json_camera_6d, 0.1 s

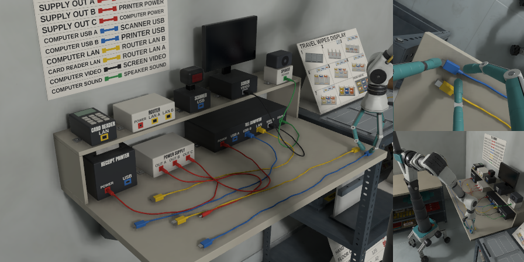R 585 57 1612, 4 90 44, -77 31 -56, 33, tips 0 -38 199, 13 8 200, -14 7 199. Base. Camera 1621, -1 -91 -42
{"arm": {"position": [0.585, 0.057, 1.612], "rotation": [0.642, 0.318, -0.698, -0.766, 0.308, -0.564], "gripper": 0.033, "thumb": [0.000, -0.038, 0.199], "index": [0.013, 0.008, 0.200], "middle": [-0.014, 0.007, 0.199]}, "base": [0.000, 0.000, 0.000]}

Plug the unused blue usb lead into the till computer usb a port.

{"arm": {"position": [0.584, 0.059, 1.611], "rotation": [0.642, 0.318, -0.698, -0.766, 0.308, -0.564], "gripper": 0.034, "thumb": [0.000, -0.038, 0.199], "index": [0.014, 0.008, 0.200], "middle": [-0.014, 0.007, 0.199]}, "base": [0.000, 0.000, 0.000]}
